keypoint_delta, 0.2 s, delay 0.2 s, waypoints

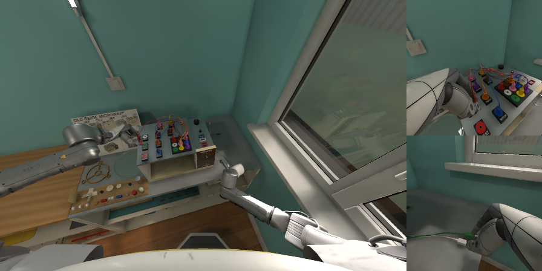R 192 825 437, -17 86 47, 94 0 34, 6, tips 16 34 135, 17 66 135, 7 47 80, -10 43 71. L -316 525 420, 47 88 4, 0 4 -100, 0, tips 17 -40 134, 17 -62 135, 7 -48 68, -11 -46 60. Base. Head 0 49. Camera 1636, 0 75 66, 100 0 0

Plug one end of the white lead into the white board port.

R494521515495500499503500502t500499499i500500500m500500500r500500500 L500536481500499495500499504t503470487i506528486m500501501r500501501 B500500500 E499500
